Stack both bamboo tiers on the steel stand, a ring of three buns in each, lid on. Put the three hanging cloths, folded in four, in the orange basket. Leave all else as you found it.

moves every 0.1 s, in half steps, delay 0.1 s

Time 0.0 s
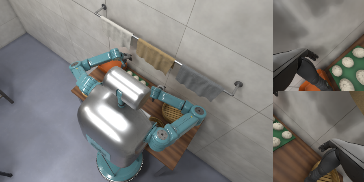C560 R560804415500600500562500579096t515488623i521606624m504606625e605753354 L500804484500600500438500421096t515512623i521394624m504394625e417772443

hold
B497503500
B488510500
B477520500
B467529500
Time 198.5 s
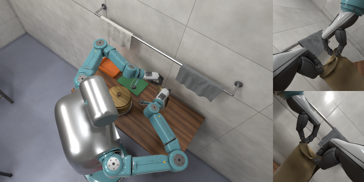C560 R564761392533585542552447567000t517544622i521559625m504559624e565739288 L554758411553585501415553497000t517458623i521444624m504445624e459739464

hold
hold
B498506505
B496516514
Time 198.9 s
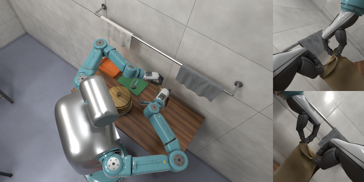C560 R563761393533585542552447567000t517544622i521559625m504559624e565739289 L554758412553585502415553497000t517458623i521444624m504445624e458739465

L496500506 B493527524
B489536534
B486545542
B484552547
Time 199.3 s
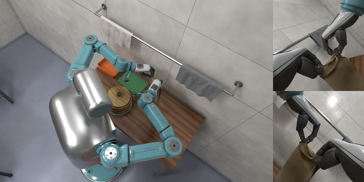C560 R542761419527585546544447572000t517544622i521559625m504559624e558739313 L530758437553585508416553487000t517458623i521444624m504445624e434739477

B482557551
B481559555
B480560556
B481559555
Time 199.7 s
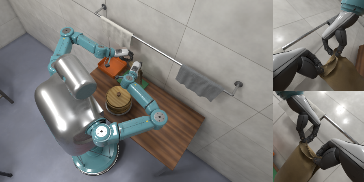C560 R506761454519585549531447579000t517544622i521559625m504559624e540739350 L491758469551585517420553473000t517458623i521444624m504445624e390739491

B482556552
B484551548
B486545542
B489537534
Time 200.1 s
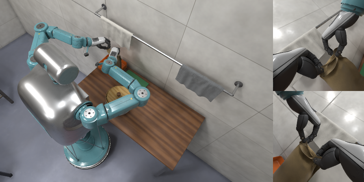C560 R475761475513585551520447582000t517544622i521559625m504559624e519739381 L458758489548585523424553463000t517458623i521444624m504445624e350739497

B492527525
B495517516
hold
hold
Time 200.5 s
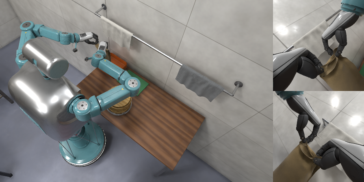C560 R461761482510585552516447583000t517544622i521559625m504559624e511739391 L444758495547584526426553459000t517458623i521444624m504445624e335739498

hold
hold
hold
hold
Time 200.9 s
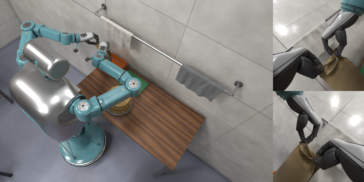C560 R462761482510585552516447583000t517544622i521559625m504559624e511739390 L445758495547585526426553459000t517458623i521444624m504445624e336739498

hold
hold
hold
R500500500500500500500 L500500500
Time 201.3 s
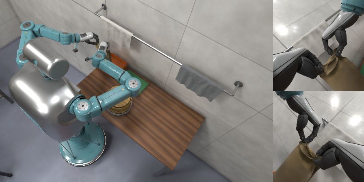C560 R462761482510585552516447583000t517544622i521559625m504559624e511739391 L445758495547585526426553459000t517458623i521444624m504445624e336739498

L500500500
hold
hold
hold
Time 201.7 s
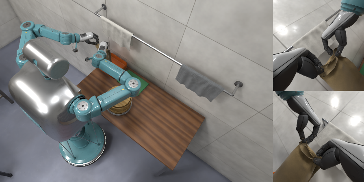C560 R462761482510585552516447583000t517544622i521559625m504559624e511739391 L445758495547585526426553459000t517458623i521444624m504445624e336739498

hold
hold
hold
hold
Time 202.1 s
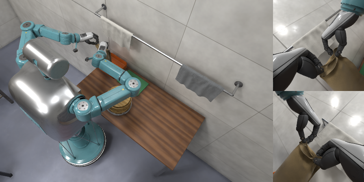C560 R462761482510585552516447583000t517544622i521559625m504559624e511739391 L445758495547585526426553459000t517458623i521444624m504445624e336739498

hold
hold
hold
R502514500500502500500 L500512500
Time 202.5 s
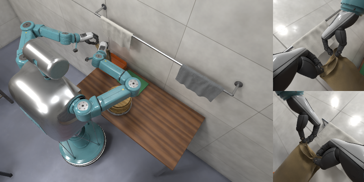C560 R462761482510585552516447583000t517544622i521559625m504559624e511739391 L445758495547585526426553459000t517458623i521444624m504445624e336739498

R502528500 L500526498500502500500
R502542500500504500500 L502540498500504500500
R504550500500506500500 L502550500500506500500
R502556500 L500556500
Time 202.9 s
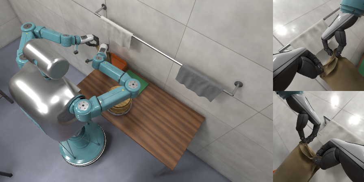C560 R462771482512585552518447583000t517544622i521559625m504559624e510745391 L445767494547585524425553461000t517458623i520444624m504445624e335743498

R502556500e498528496 L500556500
R504554502 L502554502
R508550506 L506550506
R515546517 L513544517
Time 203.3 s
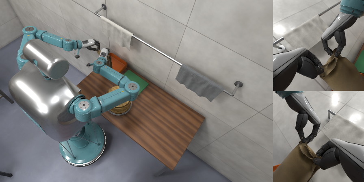C560 R463781483512585552518447583000t517544622i521559625m504559624e510751390 L446778495547585524425553461000t517458623i520444624m504445624e335749497

R524540529 L522540529e514510501
R528538534 L526538534e520506503
R528536534 L526536534e520514501
R526538532 L526536532
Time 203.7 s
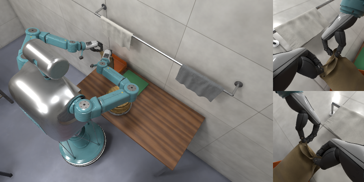C560 R468788489512585552518447583000t517544622i521559625m504559624e508755390 L451785501547585524425553461000t517458623i520444624m504445624e338752497

R526536532 L524536533
R526536530 L524538533
R526538530498500500500e489508511 L524538533500500502500
R526538532e487506513 L526538530
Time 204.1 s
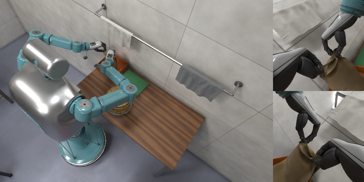C560 R473796496512585551518447583000t517544622i521559625m504559624e506758392 L456793508547585524425553461000t517458623i520444624m504445624e343756496

R526536532498500502500e487508513 L524538533498500502500
R526540530496500502500 L524538531498500502500
R526540530 L524538531498500504500
R526538530498500500500 L524538531
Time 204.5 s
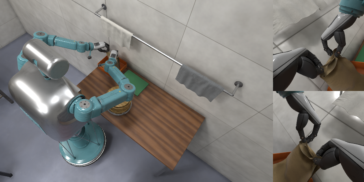C560 R478805502511586550519449584000t517544622i521559625m504559624e503760395 L461801515545586523424551460000t517458623i521444624m504445624e349759496

R524536531496502500500 L524536531498500502500
R524534529496502500500 L522534529498500504500
R522530525496500502500 L520532525
R517524519496500502500 L515524519498500504500
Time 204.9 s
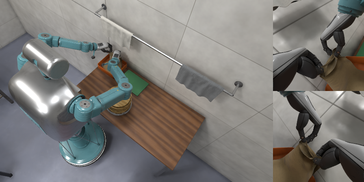C560 R483812508510588547519452585000t517544622i521559625m504559624e498762399 L466809520543587522422548460000t517458623i520444624m504445624e355761495

R513516513 L511518513
R506508508 L507508510
hold
hold
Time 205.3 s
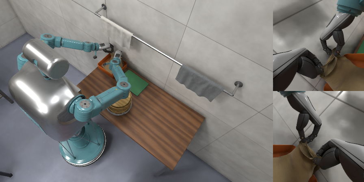C560 R484814510510588546520453586000t517544622i521559625m504559624e497763400 L467811522542588521422547459000t517458623i520444624m504445624e358761495

hold
hold
hold
R498502496494500500500 L496504496498500504500
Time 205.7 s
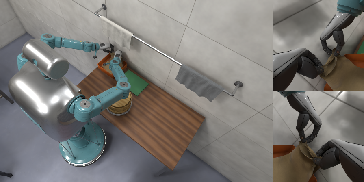C560 R484814510510588546520453586000t517544622i521559625m504559624e497763400 L467811522542588521422547459000t517458623i520444624m504445624e358761495

R491506491488500503500 L491510491495500510500
R487510487484500503500e503474512 L487514485493500514500
R483516483480500503500 L485518481491500519500
R483516483478500505500 L483522481489500521500e513464509
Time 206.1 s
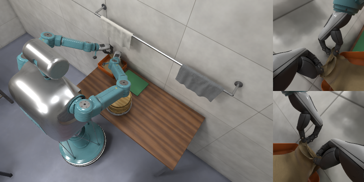C560 R482817507508593536521463590000t517544622i521559625m504559624e497758402 L465814519533593517418537457000t517458622i520444624m504445624e359757497

R483518483478500505500 L483524481489500521500e515466509
R485522483478500505500 L485526481491500521500e516472505
R485524483478500505500 L485528481489502521500
R487522485478500503500 L485526483489500521500
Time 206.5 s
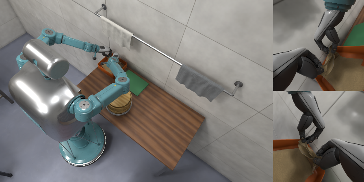C560 R477822502504598520522480595000t517544622i521559625m504559624e495755405 L460820514518598509413520455000t517458622i521444624m504445624e363751498

R487524487478500503500 L485526485489500521500
R487524487478500505500 L487526485491500521500
R487524487478500505500 L487528487491500519500
R489526489478500505500 L487528487489500519500
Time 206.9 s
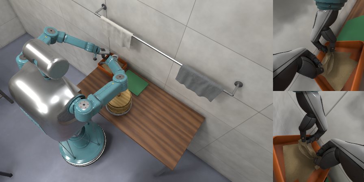C560 R474827499500600504522496597000t517544622i521559625m504559624e492754408 L457826511504600502411504454000t517458622i521444624m504445624e367748498

R489526489478500503500 L489528487489500521500
R489528489478500503500 L489532487491500519500
R489530489482500503500 L489532487493500516500
R491530491486500503500 L489532489493500514500
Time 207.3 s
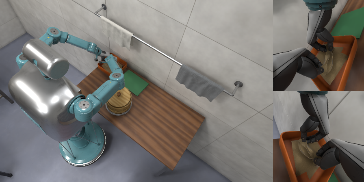C560 R471833496498599490522510597000t517544622i521559625m504559624e486756412 L455833507491599495412490454000t517458622i521444624m504446624e372748496

R494526492488500503500 L489530491495500512500
R496522494490500503500 L494526492496500508500
R498516494492500500500 L496518494496500506500
R500510496 L496510498
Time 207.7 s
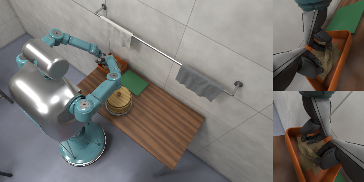C560 R470837495496598483521517596000t517544622i521559625m504559624e482758413 L453837506485599492413483455000t517458622i521444624m504446624e375750495

L498504500
hold
hold
Rt500510496i500490496 Lt500488496i500509497
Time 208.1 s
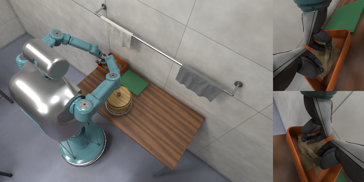C560 R470837495496598483521518596000t517544622i521559625m504559624e481759413 L453837506485598492413483455000t517458622i521444624m504446624e375751495

Rt499502499i500494498m500498500 Lt499496499i500505499m500500499
Rt498491502i500501500m500502501e504508496 Lt498507501i500497500m500494500
Rt498488502i500503500m500503501 L498502500t498511501i500495500m500493501e502494502
R502500498t498485502i500507501m500507501 L498500498t498512502i500494501m500493502e502494502
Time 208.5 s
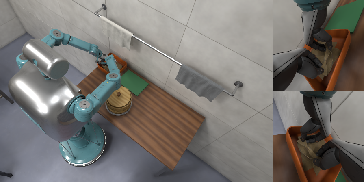C560 R470837494496598483522518596010t515535624i521560625m504561625e482760413 L452838506485598492413483455009t516465624i521441625m504440625e375750495

R498500496t499490501m500505501e504510492 L500498496t499509501i500493501m500494501
R498498496i500505500m500505500e506512492 L498498498t500506500i500495500m500495500
R498498494t501497500i500503500m500503500e506510492 L496498498t500505500i500495500m500495500
R500494496e510504493 L496494498t500503500
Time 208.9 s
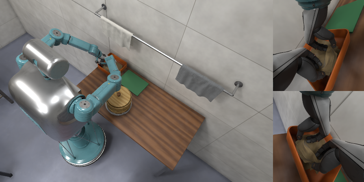C560 R470837494496598483522517596024t515527624i521566625m504567625e483761411 L452837505485599492413483455024t515473624i521434625m504434625e375750496

R500490496e510502493 L496488498
R498484496t500499500e512500493 L496484498
R498480496e514494493 L496480498
R500476496t500499500i500501500m500501500e516488495 L496476498t500501500i500499500m500499500
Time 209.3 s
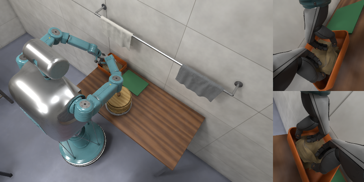C560 R470833493497599483522517596026t515526624i521567625m504567625e485761410 L451833505485599492412483455026t515473624i521433625m504433625e373748496

R500468498e514482497 L500468498
R500462500t500498500i500502500m500502500 L500462500t500502500i500498500m500498500
R500458502 L502458500
R500462502t500498500i500502500m500502500 L500462500t500503500i500498500m500498500
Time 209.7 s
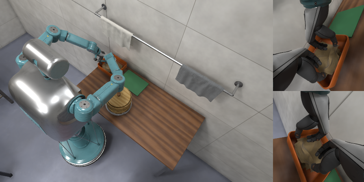C560 R470826493496599483522517596029t515525624i521569625m504569625e488757410 L451826505485599492413483455029t515475624i521431625m504431626e371743498

R500466500 L500468500
R500478500 L500478502
R500488500 L500488500
hold
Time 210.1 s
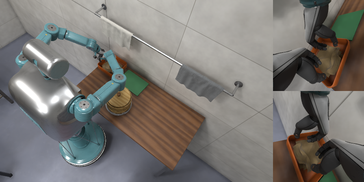C560 R470821493496599483522517596031t515524624i521570625m504570625e490755409 L451821505485599492412483455032t515477624i521430625m504430626e370741498

L500500500
hold
R500498500t500499500i500501500m500501500 L500500500
R502486494506500500500 L496490496504500494500
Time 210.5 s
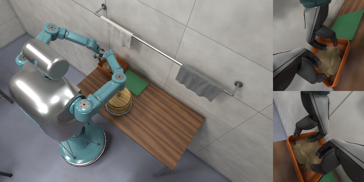C560 R470821493496598483522517596031t515524624i521570625m504570625e490755409 L451821505485599492412483455032t515477624i521430625m504430626e370741498

R501470486514500497500i500501500 L489476491507498488500i500499500m500499500
R503456476522500495500t500499500 L481462485511496481500
R502446470526500494500t500498500i500501500m500501500 L477456481515496475500t500501500i500498500m500499500
R504442470528500494500e553480453 L477454483516496471500i500499500
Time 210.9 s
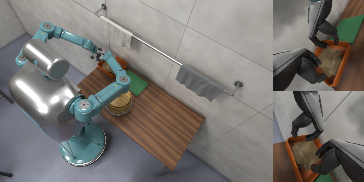C560 R471813489500600497522503598033t515523624i521571625m504571625e499752402 L448814503498600500412498452033t515477624i521429625m504429626e360739500

R504444472528500494500i500501500 L481456485514496471500t501502500i500499500m500499500
R509452475526498494500 L483462489514498473500
R513458479526494494500i500501500m500501500 L485468491515500475500e454512497
R513464483524488493500 L488472493515502477500
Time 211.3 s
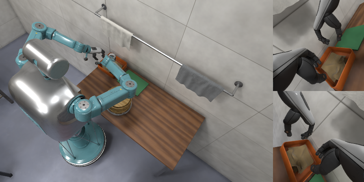C560 R473802484504598518520482596035t515522624i521572625m504572625e508750392 L445806500518598511415521452036t515479624i521428625m504428626e347742500

R515466483523482491500t500499500 L490474497517504479500i500499500m500499500
R515468483521478491500 L490476499517506481500
R515470483522478493500 L490478499517506481500
R517472485522480493500 L492480498517506481500
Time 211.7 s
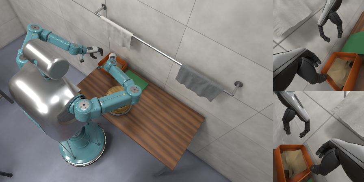C560 R476794481506594535504465594037t515521624i521573625m504573625e514750382 L443800500533592521418539458037t515479624i521427625m504427626e339745498

R517476485523480491500i500501500m500501500 L492482498517506481500t500501500
R517476485523478491500 L490484499517506479500
R515476485522478493500 L490486499515504479500
R515476485522478493500 L492486498515506481500
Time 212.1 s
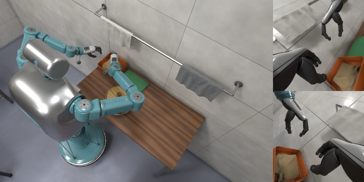C560 R480788478505585552486449585038t515521624i521574625m504574625e518751372 L442796500549582531424557468038t515480624i521427625m504427626e332750496

R517478485523480491500t500499501 L494484500517506481500i500499500m500499500e477514489
R517480485523480491500 L492486502517504479500e479514489
R517482485522478493500 L494486500517506479500
R517482487522478493500 L494486500517506481500
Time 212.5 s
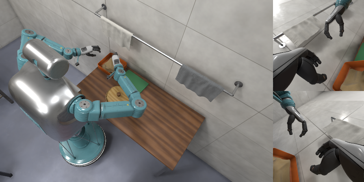C560 R483783476501575566470437571039t515520625i521574625m504574625e520753362 L441792501561569538433571479038t515480624i521426625m504426626e328753493

R515482487523480491500i500501500m500501500 L494484500517506481500t500501500
R515484487523480491500 L496484498517506479500
R515484487521480491500 L496484498517504479500
R513484487523486489500 L498482500521502481500
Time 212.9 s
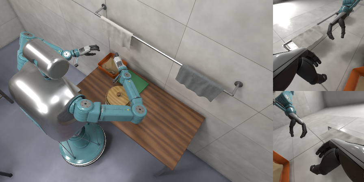C560 R486779473495563578455429555040t515520625i521574626m504575625e519758355 L440788501572554544443582491039t515480624i521426625m504426626e325757491

R513484489525492484500 L500482502523502481500
R513484491525496482500 L502482502525502480500
R516484493525498480500 L504482504525500480500
R516486493525500480500 L506480506525500480500
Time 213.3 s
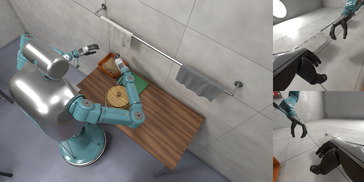C560 R489775472499550587445427541040t515520625i521574626m504575625e516766351 L441784501578538550454589505039t515480624i521426625m504426626e325760490

R518488495525502480500 L507480510525500480500
R518488495527502480500 L509480511527500478500e522510505
R518488497527500480500 L509482511527500478500
R518488499525500480500 L511482513525500480500
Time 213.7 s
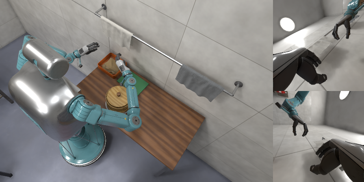C560 R493772471506532595435429528040t515520625i521575626m504575625e511775348 L443779504582515555468592522039t515480624i521426625m504426626e330763491

R516490501525500480500 L511482515525500480500
R516490503525500480500 L513480515525500480500
R514492503525500482500e471538514 L513482515525500480500
R512492503525500482500 L511484515525500480500
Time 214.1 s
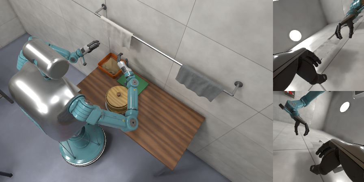C560 R496769471509513599425435515040t515520625i521575626m504575625e506782350 L445774507583493556481590539039t515480624i521426625m504426626e336766491

R510492505525500480500 L511484515525500480500
R508492507527500480500 L515484515525498480500
R509494509527500480500 L519486515525498480500
R509494509525500480500 L521486515525500480500
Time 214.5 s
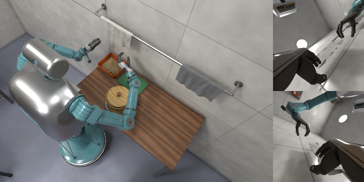C560 R498767473509492599417445503040t515520625i521575626m504575625e501788356 L448770510580471553493583556039t515480624i521426625m504426626e345769491

R509494511525500480500 L523486513525500480500
R509494511523500483500 L523486513523500483500
R509494509521502485500 L521488511521500485500
R506496508515502487500 L517490509515500487500
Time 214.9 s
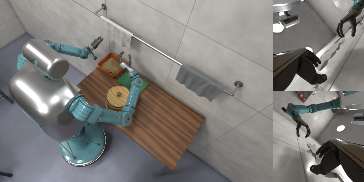C560 R500765475507474596410456495040t515520625i521575626m504575625e498789363 L453766512575452546504572569039t515480624i521426625m504426626e357771490

R504500506511500491500 L512494507511498491500
L506496504506498496500
hold
R500498500
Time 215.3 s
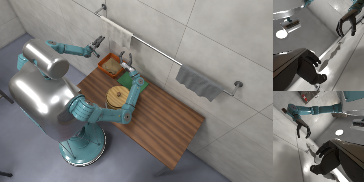C560 R501765476506469595408460493040t515520625i521575626m504575625e497789365 L454765513572446543507568573039t515480624i521426625m504426626e362772490

hold
hold
R500498502 L502494500
R500492506 L504484498
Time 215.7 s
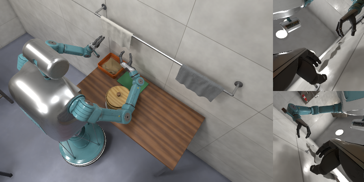C560 R501764476506469595409460493040t515520625i521575626m504575625e497789365 L454764513573447544506568573039t515480624i521426625m504426626e362772490

R499486510 L506472498
R499482510 L506466498
R498478508 L506464496
R498474506 L506464496
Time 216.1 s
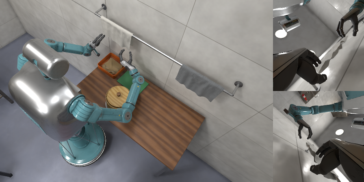C560 R500760478506469595409460493040t515520625i521575626m504575625e498788367 L456757512572447544506568573039t515480624i521426625m504426626e360769492

R498474504 L504464496
R498472504 L504464498
R496470502 L502466498
R498470500 L502470498
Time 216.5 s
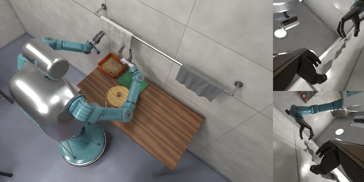C560 R500755479506469595409460493040t515520625i521575626m504575625e500786367 L456750512572447544506568573039t515480624i521426625m504426626e358766493

R498476500 L502478498
R498482500 L500482498
hold
hold
